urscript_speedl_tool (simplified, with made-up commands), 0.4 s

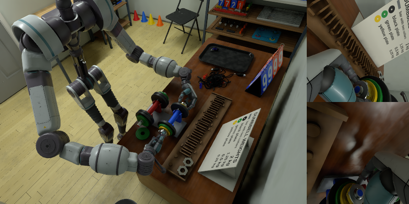R -41 1005 607, 55 1 83, -51 79 33, 33, tips 11 21 152, 23 92 155, 9 56 79. L 110 1005 828, -56 1 -83, -70 -54 46, 32, tips 32 -21 154, 22 -91 155, 9 -56 78. Base. Camera 1090, -7 75 65, 100 9 0

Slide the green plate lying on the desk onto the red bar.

right: speedl(in_tool([0.000, 0.000, 0.000, 0.00, 0.00, 0.00]), a=5)
right: rq_move(165)
right: set_thumb([0.018, -0.006, 0.002])
right: set_index([-0.004, 0.015, 0.001])
right: set_middle([0.000, -0.004, 0.031])
left: speedl(in_tool([0.000, 0.000, 0.000, 0.00, 0.00, 0.00]), a=5)
left: rq_move(168)
left: set_thumb([-0.028, 0.009, 0.000])
left: set_index([-0.001, -0.013, 0.000])
left: set_middle([0.000, 0.004, 0.033])
set_base([0.000, 0.000, 0.000])
